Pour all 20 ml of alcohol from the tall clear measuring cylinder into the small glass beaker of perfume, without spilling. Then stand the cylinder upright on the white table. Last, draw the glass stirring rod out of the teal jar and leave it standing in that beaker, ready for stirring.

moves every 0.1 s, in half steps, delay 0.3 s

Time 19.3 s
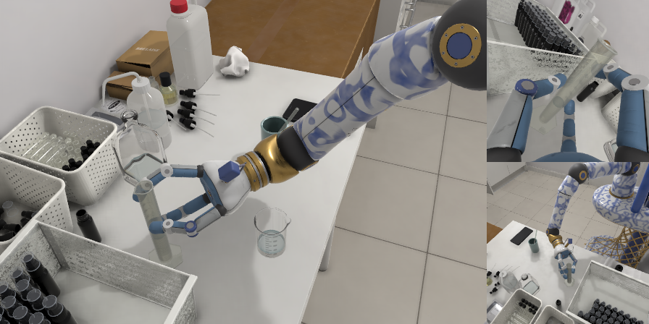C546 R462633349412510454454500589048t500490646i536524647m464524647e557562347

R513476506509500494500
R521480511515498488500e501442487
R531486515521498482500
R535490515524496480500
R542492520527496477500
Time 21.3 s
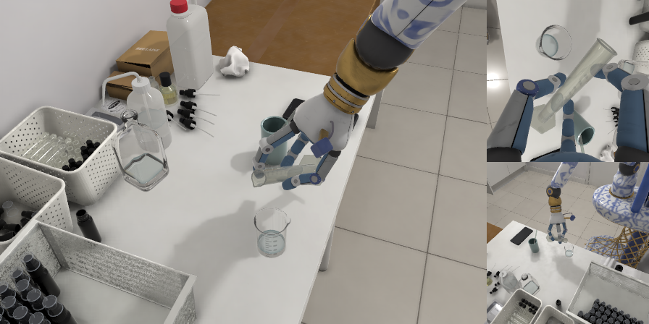C546 R514633368453587489438476575047t500489647i535522647m464522647e563514326

hold
hold
R500500500
Re522496514
R503500499e546494529
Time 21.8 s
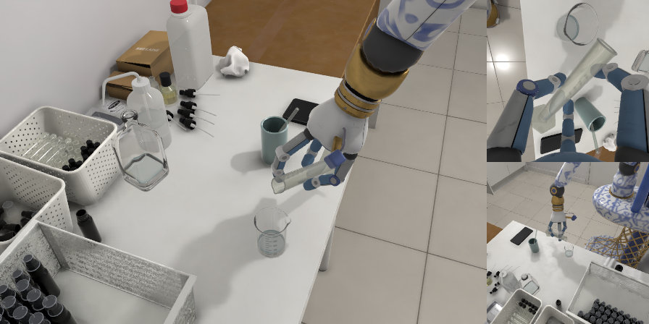C546 R519635369461592495436476573047t500489647i535522647m464522647e561513324

Re553496531
Re552500530
R500500500e550502529
Re546506529
Re542506527
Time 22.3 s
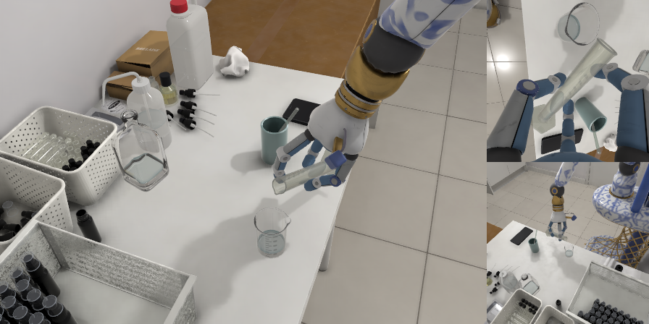C546 R519635369461592495436477573047t500489647i535522647m464522647e569512329

Re542508524
Re542512524
R502500501e540514523
R502500501502500497500e523508512
R501502498507502493500e493496496
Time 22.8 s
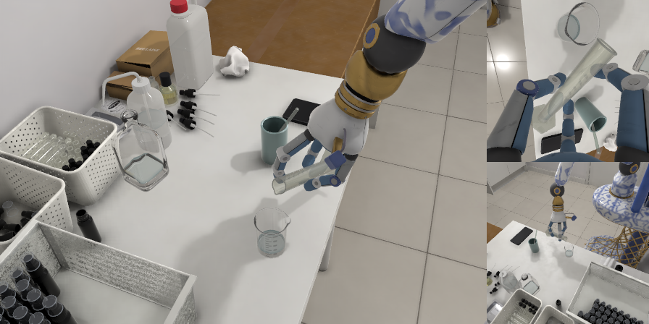C546 R519635369461592495436476573047t500489647i535522647m464522647e584514338

R502506494511500490500
R504508493516500486500
R504508493518500483500
R502506494518500483500
R500504496517500485500
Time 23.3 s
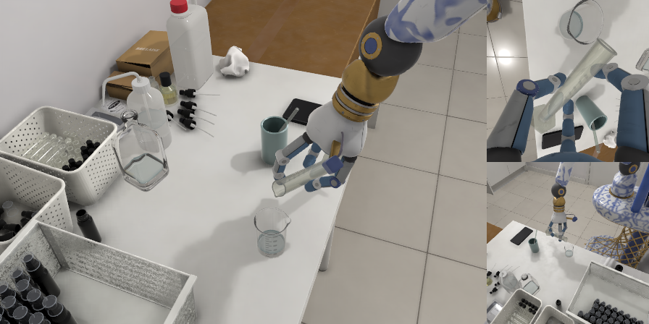C546 R520636368466594501434476571047t500489647i535522647m464522647e581513335

R499502497513502487500
R499500497511502490500
R499498497509500494500
R500498500506500494500
R500498500506500494500
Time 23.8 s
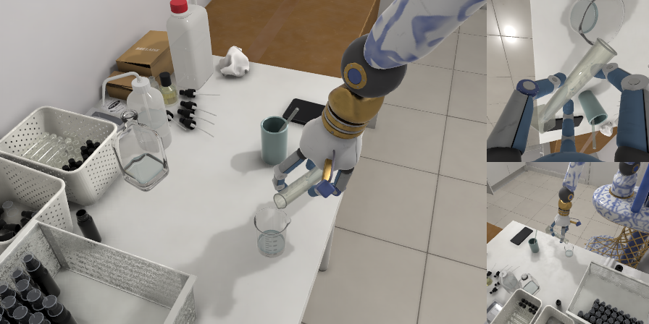C546 R520638368479597515431475568047t500489647i535522647m464522647e567510325

R498498499505500496500
R499496497505500496500
R500496500503500495500
R498498499503500495500
R498498499505500496500
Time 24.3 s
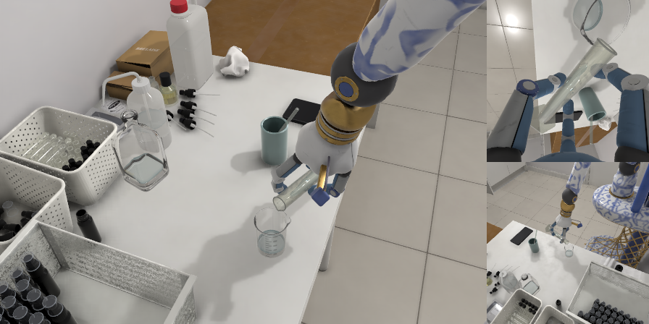C546 R520638367483596520430474567047t500489647i535522647m464522647e563509321

R501498498505500496500
R501498498504500498500
R498496499504500498500
R498496499505500496500
R498496499503500495500
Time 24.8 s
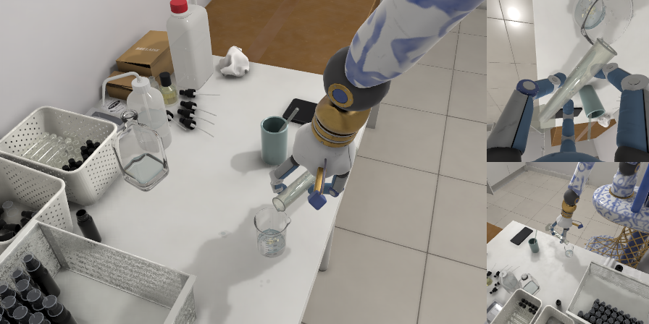C546 R520637367487596524429474566047t500489647i535522647m464522647e559509316

R500498500503500495500
R500498500505500496500
R499496497
R499496497504500498500
R500496500505500496500
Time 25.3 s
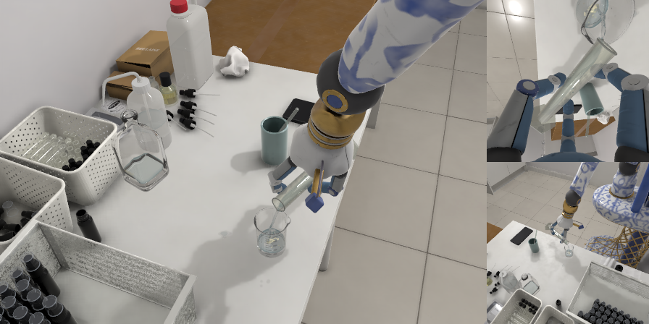C546 R520636367491596528428474565047t500489647i535522647m464522647e555509312

R498496499505500496500
R498496499505502496500
R499498497503500495500
R499496497503500495500
R498496499505500496500
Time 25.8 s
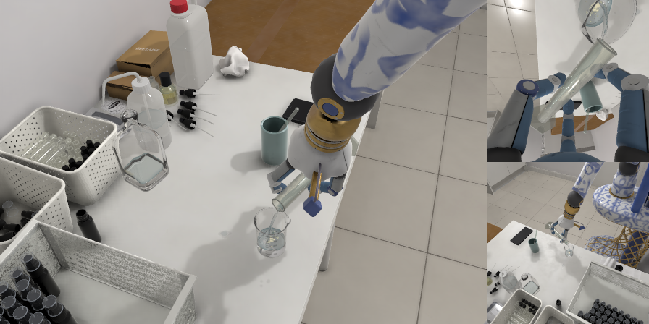C546 R520635367494595532427474564047t500489647i535522647m464522647e551510307

R498496499505500496500
R499496497506500494500
R499496497506500494500
R499496497507500493500
R497496498510500492500
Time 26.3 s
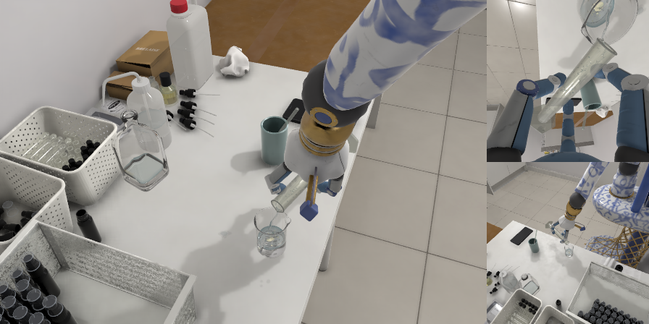C546 R520635367497594535426475563047t500489647i535522647m464522647e549510304

R496494495511500490500
R496490495512500489500
R496490495512502489500
R496492495512502489500
R498494496511500490500
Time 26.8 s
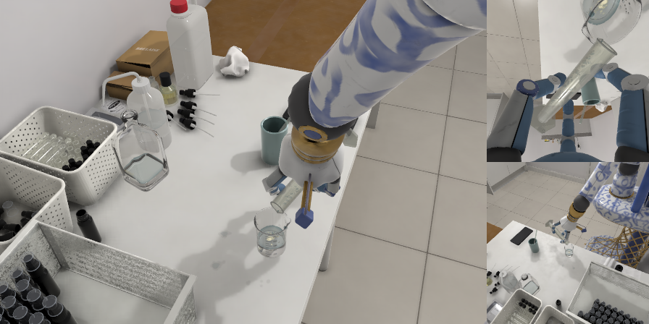C546 R519633366504591542424475560047t500489647i535522647m464522647e543512296

hold
R500498500503500499500
hold
hold
hold
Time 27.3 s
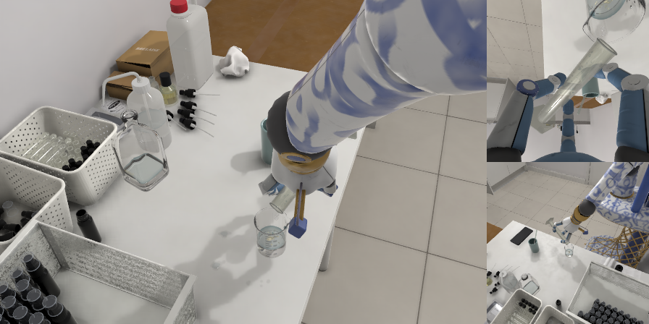C546 R519631366511586550423476559047t500489647i535522647m464522647e537516286

hold
R503504502491500506500
R507512504484500514500
R509518508475500524500
R511520509467500529500
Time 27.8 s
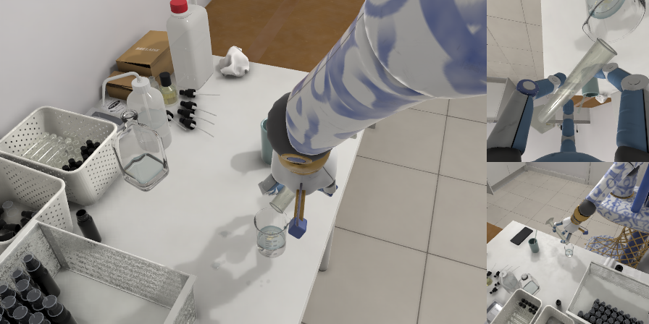C546 R519631366511586550423476559047t500489647i535522647m464522647e539515288

R511516512462500533500
R505510510464500534500
R486492503472506530500
R468478491480514520500
R445466479489522510500
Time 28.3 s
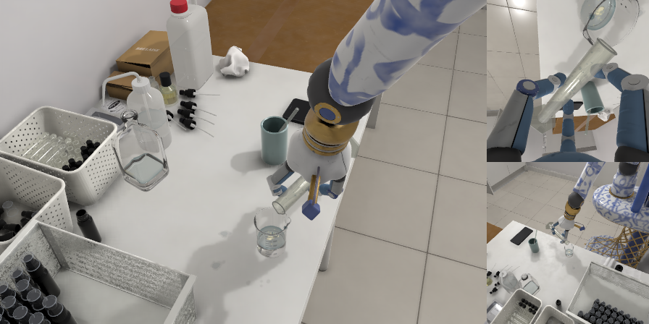C546 R520637367492596527429475565047t500489647i535522647m464522647e554510312

R427456473494530501500
R417452466497534498500
R415450465494536498500
R414454467488536504500
R416458468483534508500
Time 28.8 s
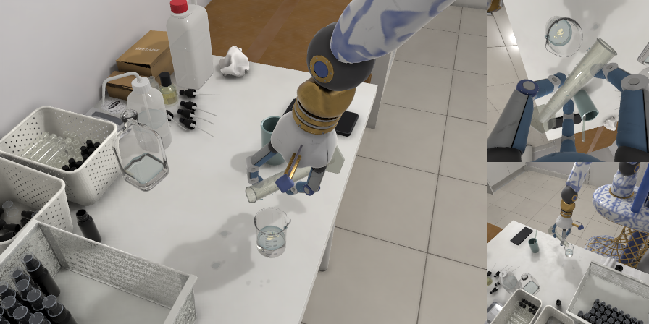C546 R506629362481597515447477582047t500489647i535522647m464522647e558508313

R420464469475528513500
R426472472468522520500
R437482479464516527500
R450492482464510531500
R461502487463504536500
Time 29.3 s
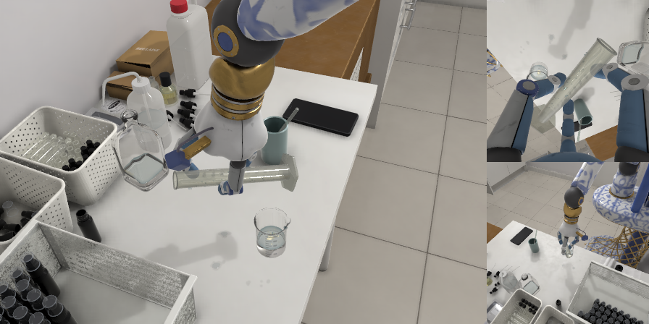C546 R485618354481598507474488596047t500489647i535522647m464522647e552510309

R469510492465500540500
R477514499470496543500
R482518498476492546500
R486524500479492548500
R488528504482492550500
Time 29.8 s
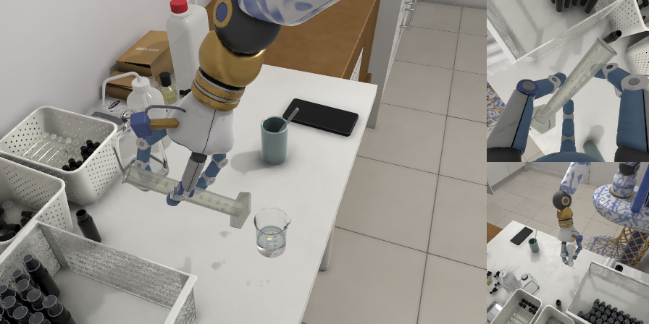C546 R470617347450583476482518597047t500489647i535522647m464522647e560520329

R491530506488490552500
R492530505493490552500
R491530506497492553500
R493532507500492552500
R495534508503494547500
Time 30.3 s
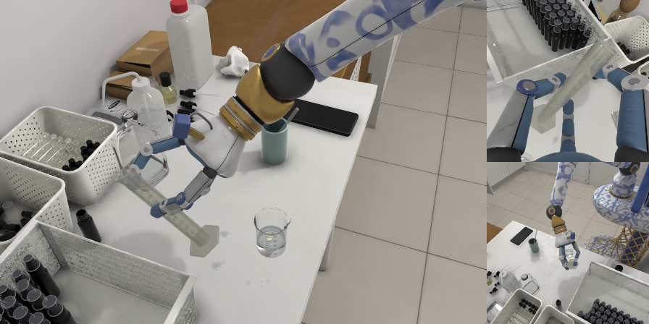C546 R465622347423549459465521591047t500489647i535522647m464522647e575546352

R496532507506496539500
R497528505505498527500
R499526502502500515500
R498520499
R500512500
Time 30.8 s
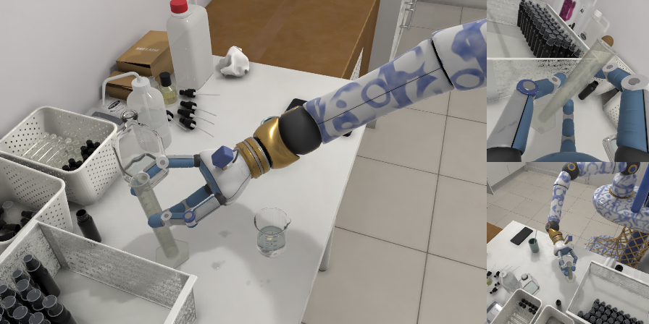C546 R462629348413516454454504589047t500489647i535522647m464522647e581572358

R500506500
hold
hold
Rt500510495i500499500m500499500
Rt500504499i499500500m500499500
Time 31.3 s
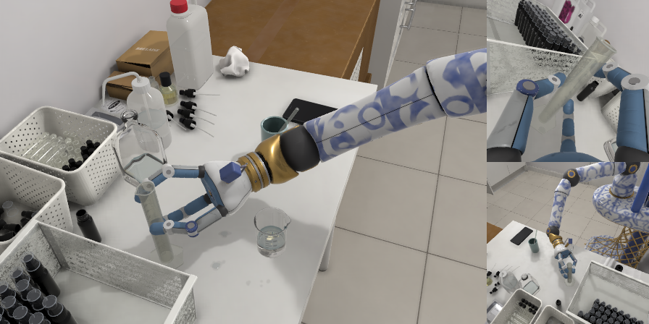C546 R462633349412510454454500589047t500489648i536521647m465522647e580580357

Rt500499500i501500500m499500500
Rt500498500i501499500m498499500
Rt500497500i502500500m497499500
Rt500498500i502501500m496500500
R502500501t500493499i505502500m493502500
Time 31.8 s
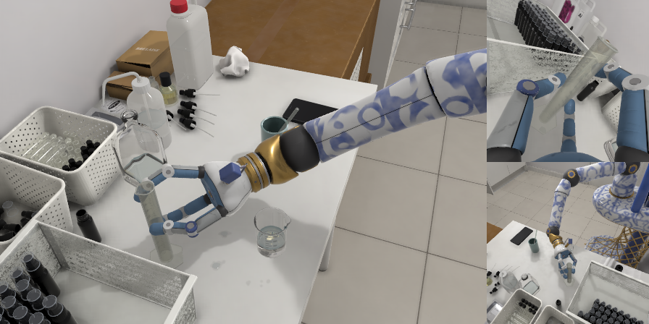C546 R462633349412510454454500589049t500488648i537523647m466523647e580580357

R502500504t500484499i509505500m488505500
R506498509t500478499i510505500m489505500
R513496513t500479500i506503500m494503500
R528490520502500497500i502500500m499500500
R539484527504502493500i498499500m502498500
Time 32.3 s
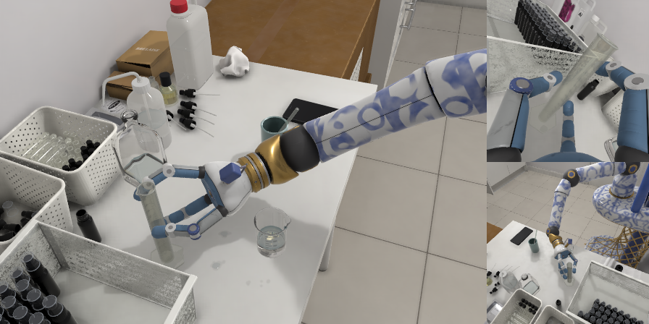C546 R462634349412510454454500589067t500476647i543526647m456526647e581580357

R551476535509506486500i497498500m504498500
R558468539514508478500i496498500m504498500
R563462542518512471500i496497500m505498500
R565458543521516466500i496497500m504497500
R565452546524516463500i495497500m505497500
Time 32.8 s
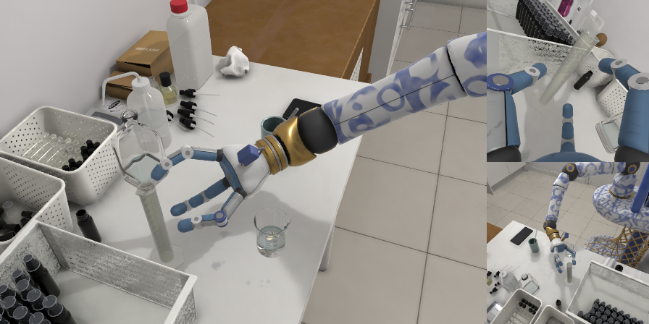C546 R470630356411517457456499590082t500459647i546527647m454526647e588572359

R566452549522516462500i495498500m504497500
R565454551522516462500i495498500m505497500
R566456553522518462500i496498500m504498500
R566462553522518462500i497498500
R565470555521518463500
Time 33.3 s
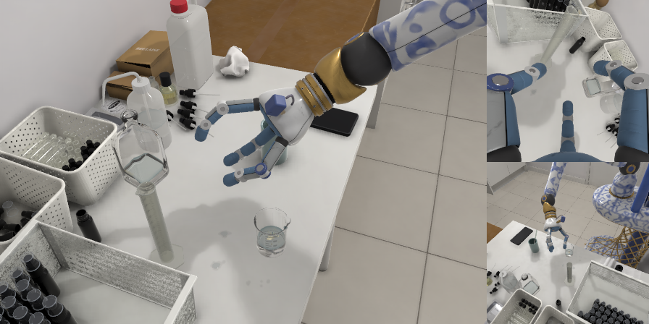C546 R491619371419555479470492595072t500459647i539523647m461522647e597530351

R563480557521520463500
R562492558521522463500
R555506556520522465500
R546518551519520470500
R535522539516516475500
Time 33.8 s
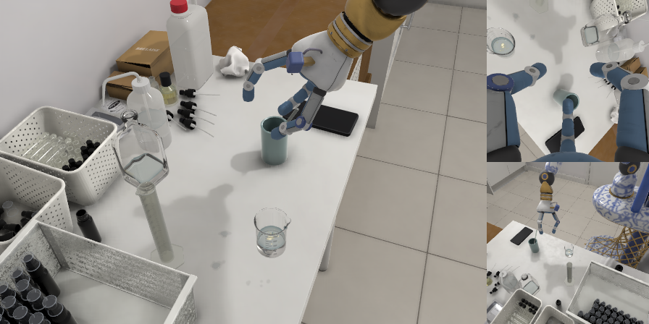C546 R510612387442581506483480597067t500459647i536521647m464521647e588510334

R523520527512512481500
R510512514506508490500
hold
R500502500501500498500
hold
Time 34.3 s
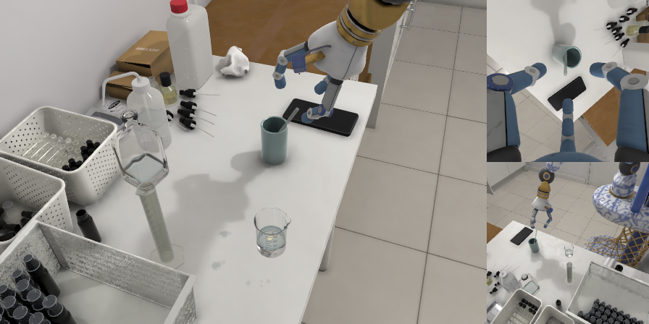C546 R521617399463589525492470595067t500459647i536521647m464521647e578508329

hold
hold
R498502499t500507500i495497500m505497500
R498508499t500513500i490494500m510494500
R497514501t500513500i489494500m511494500
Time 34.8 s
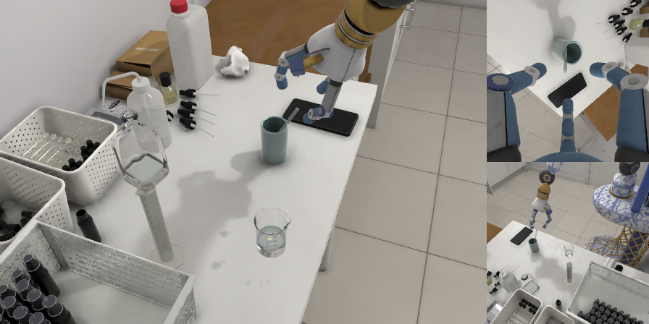C546 R521617399464590526492469595067t500459647i536521647m464521647e577508329

R496516500t500514500i489494500m511494500
R494516501t500513500i489494500m511494500
R494516501t500507500i489493500m511494500
R494516501t500506499i495497499m505497499
R495514504i495497499m505497499
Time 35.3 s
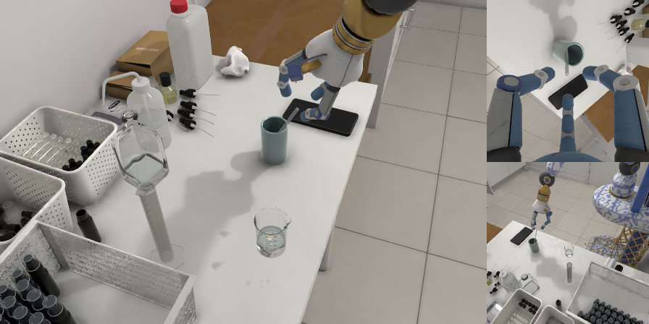C546 R521620399464590526492469595042t500473647i526515647m474515647e576510330

R494514506t500506498i496498498m504497498
R494514506t500501500i498499500m501499500
R493514503t500502499i498499499m502499499
R493514503t500498501i500500501m500500501
R495512504
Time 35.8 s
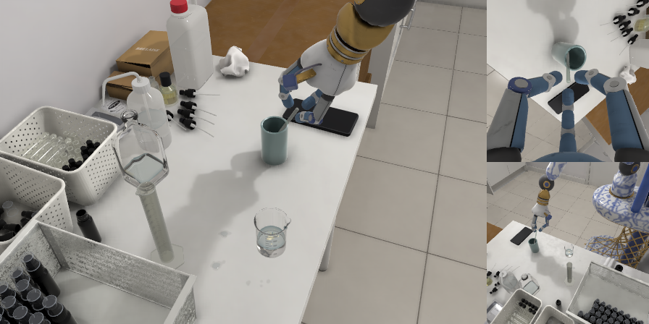C546 R519624400464590526492469595019t500483646i516509646m484509646e575513333

R495512504
R496510502
R497506501
hold
hold
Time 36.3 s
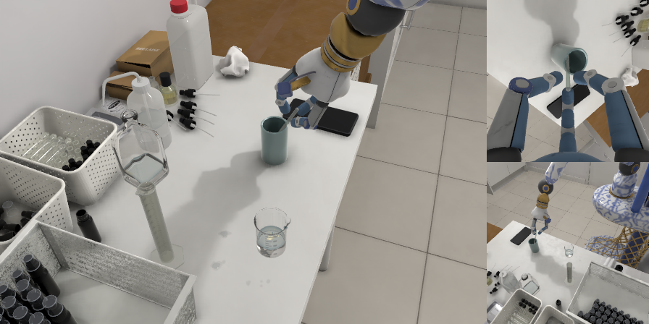C546 R517629401464590526492469595018t500483647i515509647m485509647e573516335

R500500500t500503500i497498500m503499500
hold
Rm503498500
Rt500503500i497499500m502498500
Rt500503500i497499500m502498500
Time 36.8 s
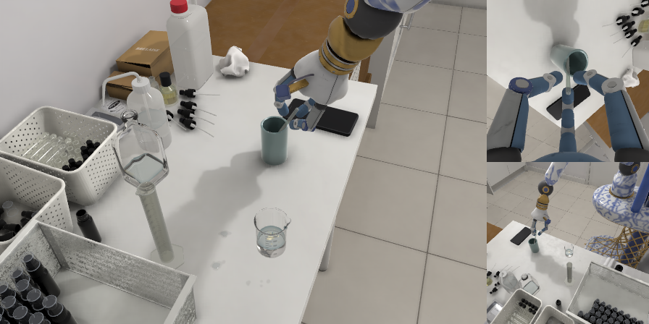C546 R517629401464590526492469595016t500484647i514508647m486508647e573517335

Rt500503500i497499500m503498500
Rt500504500i498498500
Rt500504500i498498500m503499500
Ri498498500m503498500
Rt500503499
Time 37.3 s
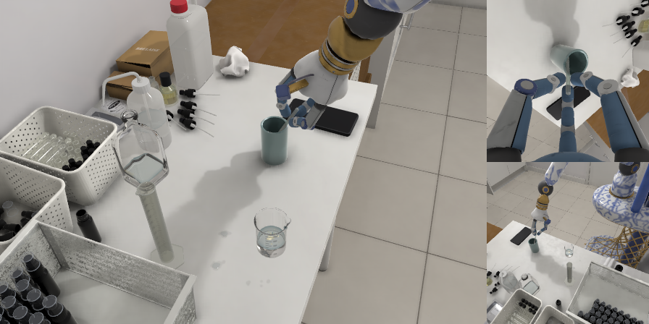C546 R517629401464590526492469595007t500489647i510506647m490506647e573517335

Rt500504499i498497500
Rt500505498i497497499
Rt500505497i496496498m502499498
R504490498i495495497m503499498
R505480496
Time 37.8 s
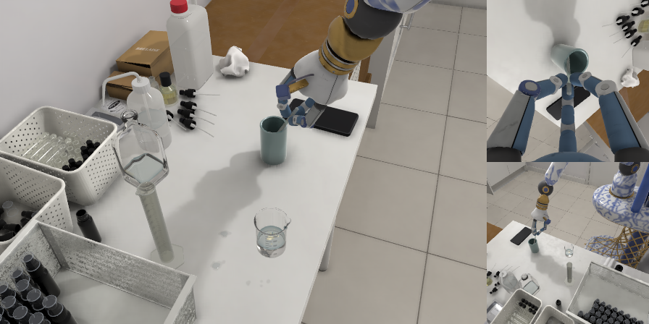C546 R517629401464590526492469595003t500491647i510506648m492504647e573517335

R510462492
R514448490
R519434488
R520428487
R520426484
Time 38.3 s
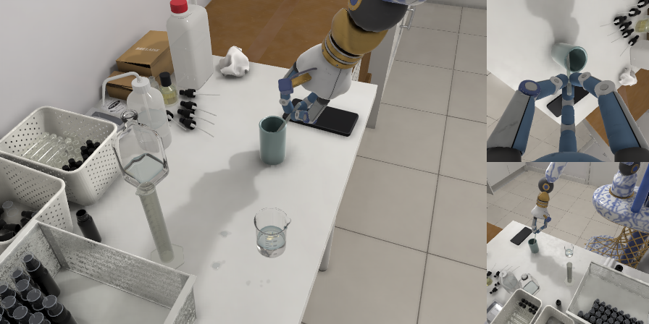C546 R518625400464590526492469595002t500492646i509506648m492505647e574513333

R517430480496498500500
R510446469488496500500
R502464459482494498500
R492484445475490498500
R483500433471486498500e494502498
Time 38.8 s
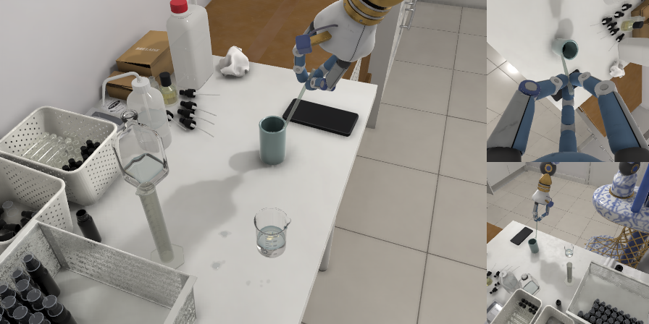C546 R523605396464590525492470595002t500492646i509505648m492505647e580502322

R481508426468486499500
R479514425467488500500
R480518431468488501500
R481522436471488501500
R485522448476490501500
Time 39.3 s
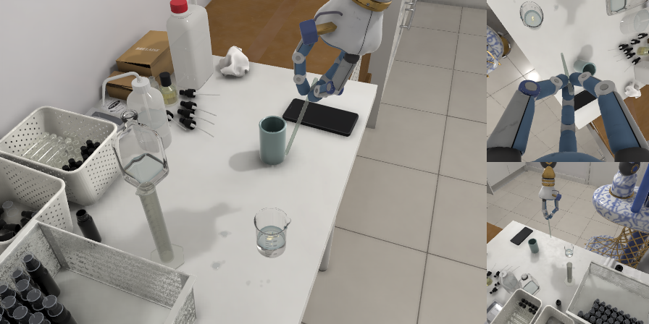C546 R521602379464593501482493598002t500492646i509505648m492505647e581500320

R491518466483492501500
R495510482490496501500
hold
hold
hold
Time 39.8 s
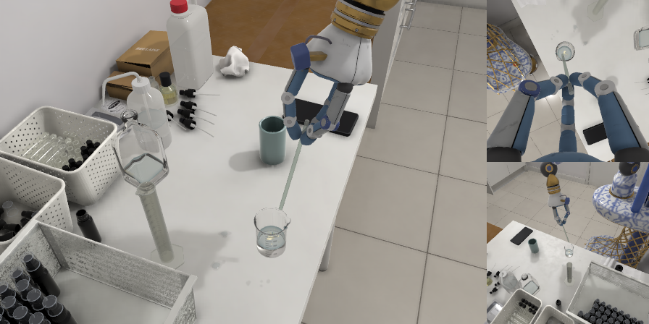C546 R517607363465590475473516595002t500492646i509505648m492505647e579504324

R499510497502502504500
R499522494505504508500
R497536493508506510500
R495546492510508511500
R497548493508506510500
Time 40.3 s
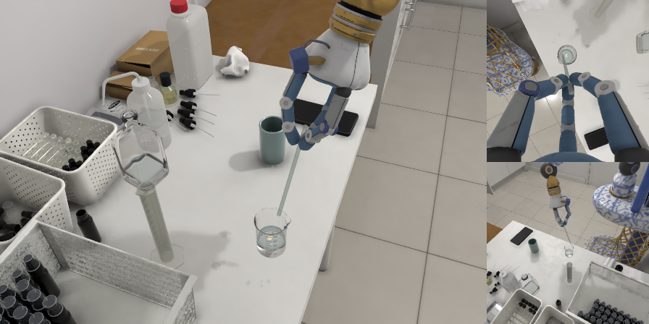C546 R516609362463589475473515595002t500492646i509505648m492505647e580504325

R497548493505504508500
R496544495
R495538497
R498532499
R498524499
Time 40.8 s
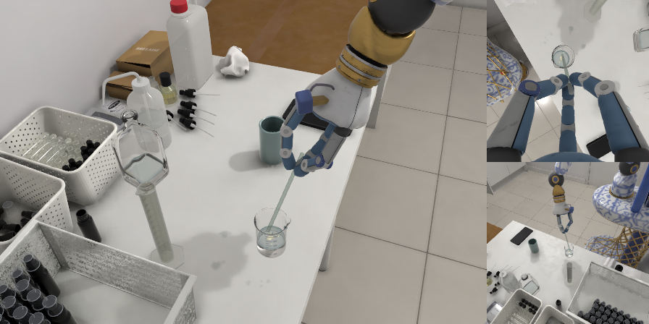C546 R515620360455587482477508597002t500492646i509505648m492505647e581507328

R498518499
R500512500
hold
hold
hold
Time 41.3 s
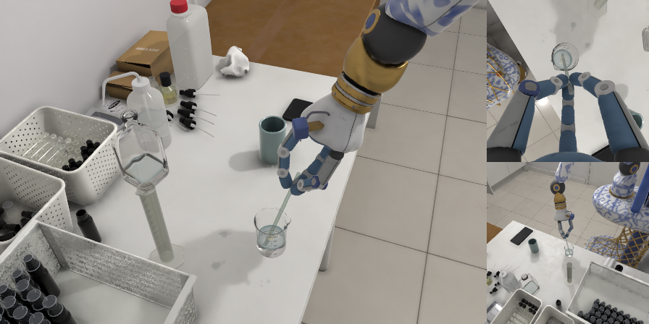C546 R514629360454587483477508597002t500492646i509505648m492505647e580511333

Rt500500501i499499499m500499500
Rt500499500i499500500m501500500
Ri501500500m499501500
Rt500499499i501501500m499501500
Rt500498500i502501500m498502500
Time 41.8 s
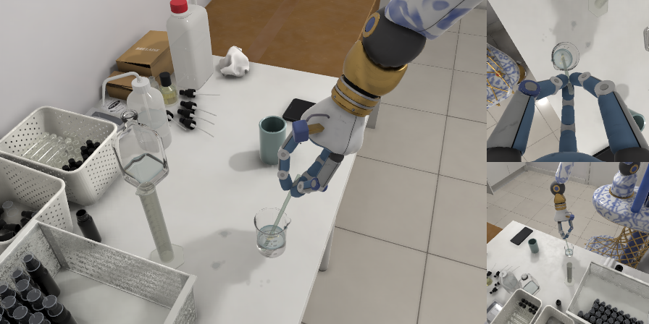C546 R514629360454587483477508597003t500492647i509505648m492505647e580511333

Rt500497500i503501500m497502500
Rt500492500i507504499m493504500
Rt500490500i508504499m491504500
Ri506503499
hold
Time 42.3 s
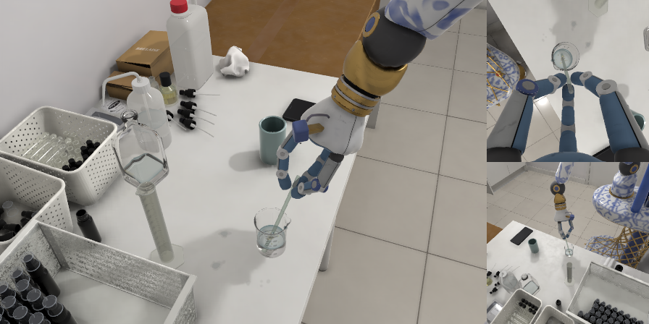C546 R514629360454587483477508597008t500489647i511507648m490506647e580511333

Rm498501500
hold
R502494501
R505486503
R510472506
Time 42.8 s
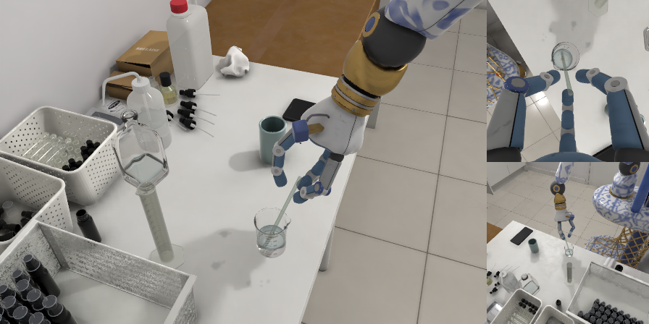C546 R514629360454587483477508597026t500479647i519510647m482510647e580511333

R514458509
R515446510
R515434510
R512428507
R508428505
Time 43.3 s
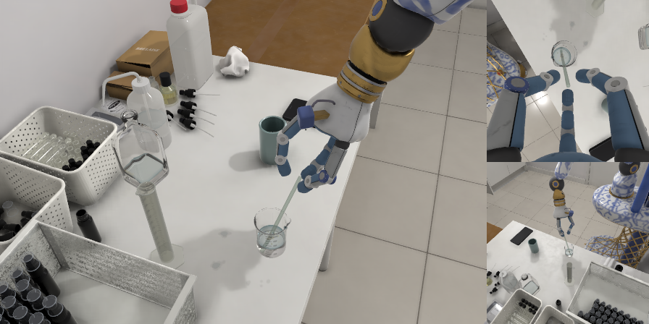C546 R516622361454587483477507597026t500479647i519510647m482510647e583506329

R504436505
R503450502
R502470501
R502488501
hold
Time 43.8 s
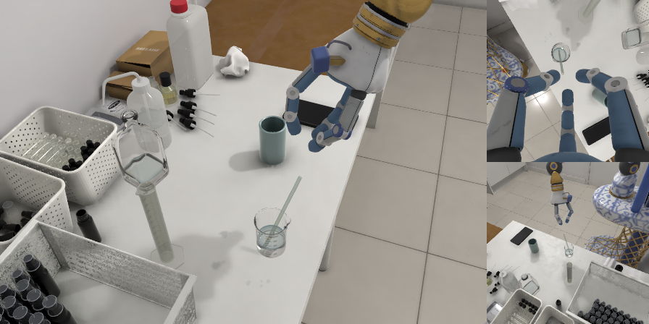C546 R519603363454587483477507597026t500479647i519510647m482510647e586499320

R500500500
hold
hold
hold
hold
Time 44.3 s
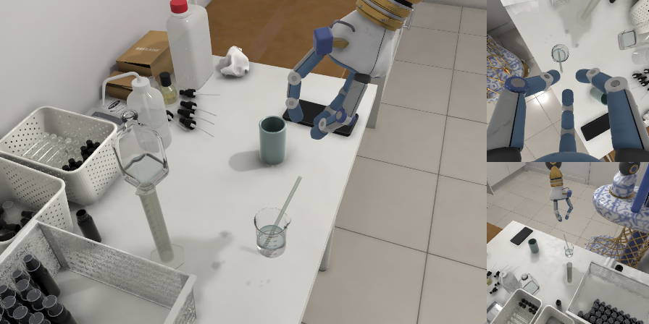C546 R519601363454587483477508597026t500479647i519510647m482510647e586499319

hold
hold
hold
hold
hold
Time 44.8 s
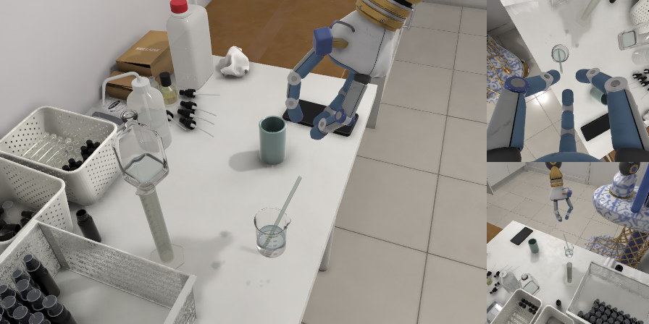C546 R519601363454587483477508597026t500479647i519510647m482510647e586499319

hold
hold
hold
hold
hold
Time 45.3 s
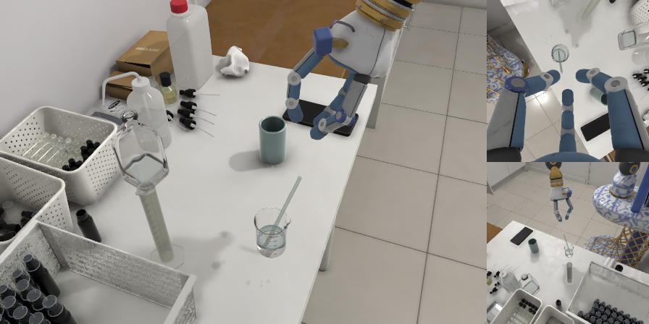C546 R519601363454587483477508597026t500479647i519510647m482510647e586499319

hold
hold
hold
hold
hold
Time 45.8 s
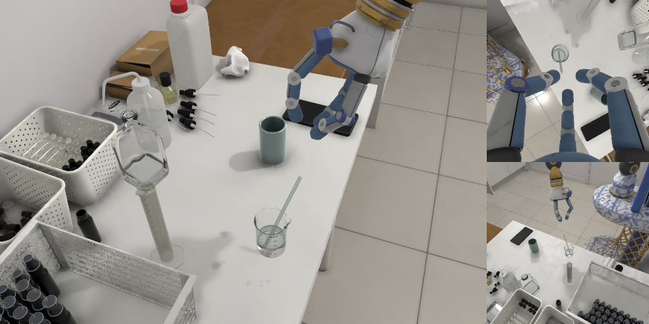C546 R519601363454587483477508597026t500479647i519510647m482510647e586499319

done
